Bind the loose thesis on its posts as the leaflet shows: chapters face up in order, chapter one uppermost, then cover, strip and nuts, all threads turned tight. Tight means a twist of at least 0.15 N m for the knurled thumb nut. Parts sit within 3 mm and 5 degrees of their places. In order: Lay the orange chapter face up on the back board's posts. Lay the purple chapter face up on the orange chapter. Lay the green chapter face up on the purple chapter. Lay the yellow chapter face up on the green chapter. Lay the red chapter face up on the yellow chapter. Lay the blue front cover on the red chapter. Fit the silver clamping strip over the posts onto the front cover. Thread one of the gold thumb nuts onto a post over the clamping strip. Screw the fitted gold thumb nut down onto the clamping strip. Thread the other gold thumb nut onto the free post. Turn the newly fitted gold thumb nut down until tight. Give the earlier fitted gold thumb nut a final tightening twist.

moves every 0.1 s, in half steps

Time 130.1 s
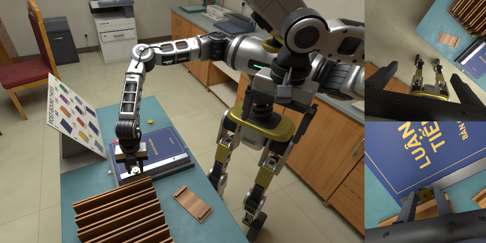C540 R457672379500600500599500516035e464586443 L551585343500600500422500563110e621542329

hold
R500502502500474500500
R500502502500426500500
R500500500500392500500
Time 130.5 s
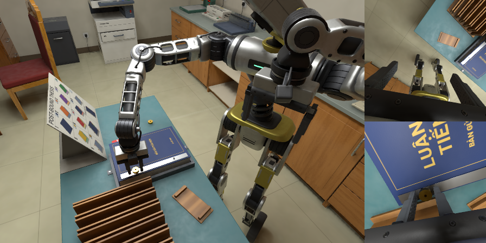C540 R457672379500600500592500540035e464586444 L551585343500600500422500563110e621542329

R500500500500382500500e500496500
R500500500500382500500
R500500498500382500500
R502500500500380500500
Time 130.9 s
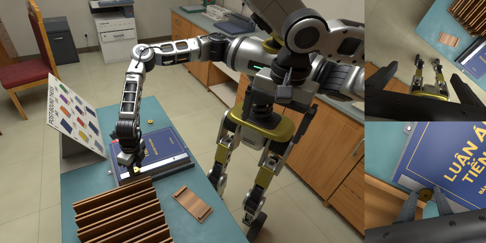C540 R457672379500600500527500596035e464586444 L552585343500600500422500563110e621543329

R500500502500380500500
R500500500500382500500
R500500500500382500500
R500500500500382500500e500496500
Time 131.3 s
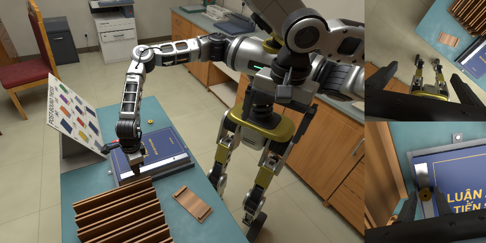C540 R457672379500600500443500582035e464587444 L551585343500600500422500563110e621543329

R500500500500380500500
R500500500500380498500
R500500500500382498500
R500500500500382500500
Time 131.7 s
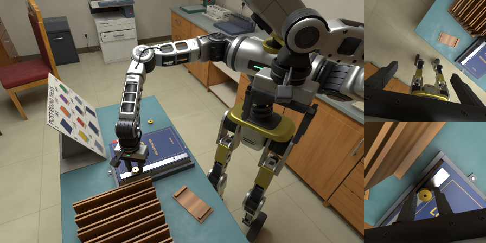C540 R457672379500600500400500507035e464588444 L551585343500600500422500563110e621543329

R500500500500382500500
R500500500500382500500
R500500500500380500500e500496500
R500500500500380500500
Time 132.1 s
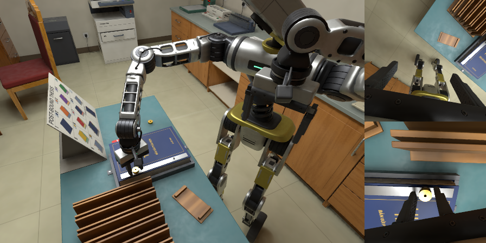C540 R457672379500600500431500427035e464588445 L551585343500600500422500563110e621543329

R500500500500382500500
R500502500500382498500
R500500500500380498500
R500500500500380500500
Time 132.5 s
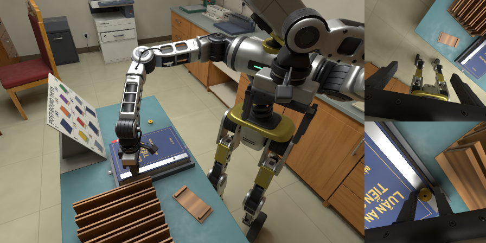C540 R457673379500600500513500401035e464589445 L551585343500600500422500563110e621543329

R500500500500382500500e500496498
R500500500500382500500
R500498500500382500500
R500500500500408500500
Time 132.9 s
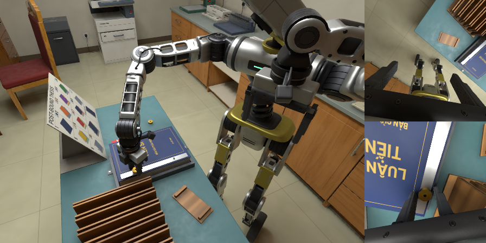C540 R457672379500600500585500447035e464589445 L552585343500600500422500563110e621543329

R500500500500454500500
hold
hold
hold
hold
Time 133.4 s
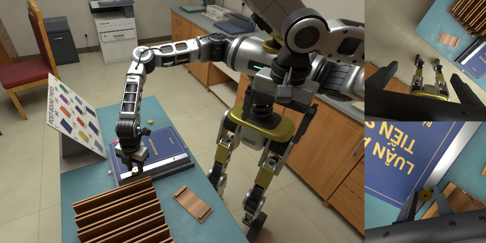C540 R457672379500600500594500465035e464589445 L551585343500600500422500563110e621543329

hold
R500502500
hold
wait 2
R500500500500500500465
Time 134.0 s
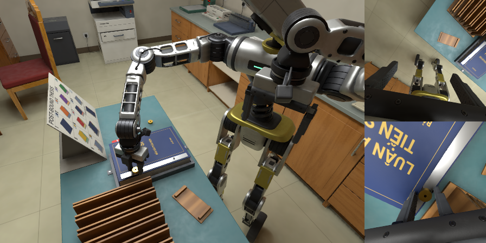C540 R457673379500600500594500465035e464589445 L551585343500600500422500563110e621543329

hold
hold
hold
R500500500500526500500
